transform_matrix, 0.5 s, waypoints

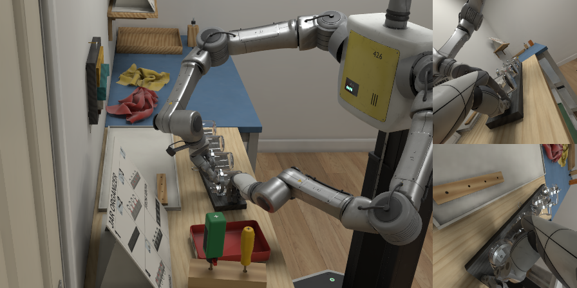R 524 -163 65, -41 48 -77, -22 -88 -43, 40, tips 12 11 133, 17 86 135, 7 48 68, -11 47 60. L 472 -84 32, 3 -48 -88, -5 88 -48, 0, tips 20 -55 131, 24 -63 137, 6 -48 131, -11 -55 131. Camera 1207 1177 968, -41 -79 -46, -90 43 6
right matrix: 0.883 -0.224 -0.413 0.524 0.003 -0.877 0.481 -0.163 -0.470 -0.426 -0.773 0.065; gripper: 0.040; thumb: 0.012 0.011 0.133; index: 0.017 0.086 0.135; middle: 0.007 0.048 0.068; ring: -0.011 0.047 0.060
left matrix: -0.998 -0.046 0.031 0.472 -0.055 0.877 -0.477 -0.084 -0.005 -0.478 -0.879 0.032; gripper: 0.000; thumb: 0.020 -0.055 0.131; index: 0.024 -0.063 0.137; middle: 0.006 -0.048 0.131; ring: -0.011 -0.055 0.131

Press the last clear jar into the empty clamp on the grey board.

right matrix: 0.887 -0.223 -0.405 0.541 -0.002 -0.877 0.480 -0.184 -0.462 -0.425 -0.778 0.099; gripper: 0.045; thumb: 0.011 0.006 0.133; index: 0.017 0.092 0.135; middle: 0.007 0.048 0.070; ring: -0.011 0.046 0.062
left matrix: -0.998 -0.049 0.027 0.472 -0.055 0.879 -0.473 -0.083 0.000 -0.474 -0.881 0.050; thumb: 0.021 -0.075 0.121; index: 0.022 -0.042 0.128; middle: 0.006 -0.047 0.130
